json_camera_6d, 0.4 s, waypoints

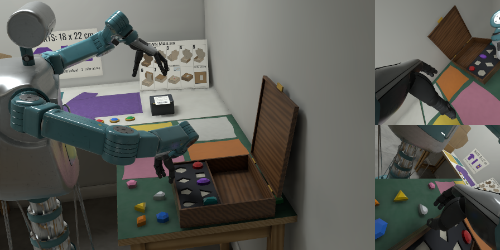R -76 183 1557, 5 91 41, -63 -29 72, 38, tips 15 20 124, 21 73 126, 4 74 126. L -145 -198 1693, 5 91 41, -100 4 2, 96, tips 15 12 123, 21 -106 124, 4 -106 125. Base. Camera 899, -5 -91 -41
{"right": {"position": [-0.076, 0.183, 1.557], "rotation": [-0.773, 0.290, -0.564, -0.633, -0.288, 0.719], "gripper": 0.038, "thumb": [0.015, 0.020, 0.124], "index": [0.021, 0.073, 0.126], "middle": [0.004, 0.074, 0.126]}, "left": {"position": [-0.145, -0.198, 1.693], "rotation": [-0.004, 0.408, -0.913, -0.999, 0.044, 0.024], "gripper": 0.096, "thumb": [0.015, 0.012, 0.123], "index": [0.021, -0.106, 0.124], "middle": [0.004, -0.106, 0.125]}, "base": [0.000, 0.000, 0.000]}

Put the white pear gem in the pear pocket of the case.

{"right": {"position": [-0.098, 0.229, 1.600], "rotation": [-0.692, 0.324, -0.645, -0.720, -0.255, 0.645], "gripper": 0.038, "thumb": [0.015, 0.020, 0.124], "index": [0.021, 0.073, 0.126], "middle": [0.004, 0.073, 0.126]}, "left": {"position": [-0.145, -0.198, 1.693], "rotation": [-0.004, 0.408, -0.913, -0.999, 0.044, 0.024], "gripper": 0.096, "thumb": [0.015, 0.012, 0.123], "index": [0.021, -0.106, 0.124], "middle": [0.004, -0.106, 0.125]}, "base": [0.000, 0.000, 0.000]}
